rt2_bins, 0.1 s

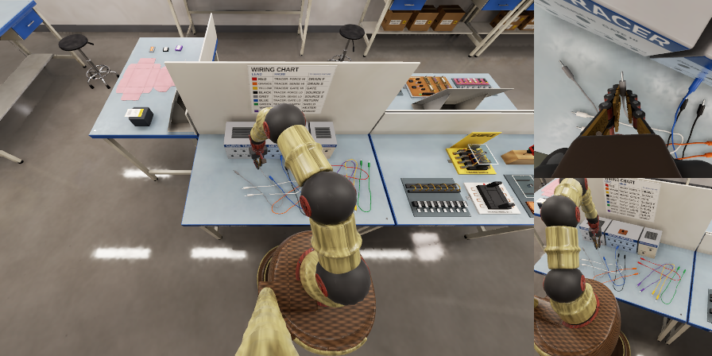R 636 241 79, 2 2 -100, 42 -91 -1, 10. Base. Head 0 63. Camera 44 195 1084, 45 0 -90, 0 -100 0

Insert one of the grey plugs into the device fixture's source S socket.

0 126 113 127 128 128 105 255 128 128 128 128 128
